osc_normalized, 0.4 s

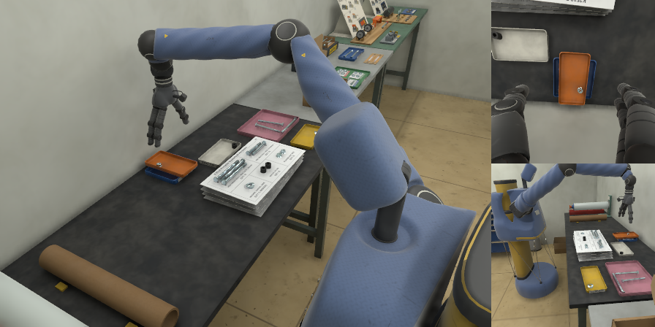R 959 -265 185, 1 0 -100, -18 98 0, 152, tips 0 -92 177, 15 91 178, -15 91 178. Base. Camera -96 530 881, 55 -63 -55, -76 -65 -2

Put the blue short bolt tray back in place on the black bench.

[0.012, 0.003, -0.085, 0.000, 0.000, 0.000, -1.00, 0.000, 0.000, 0.000, 0.000, 0.000, 0.000, 0.000, 0.000, 0.000, -0.002, 0.001, 0.000]
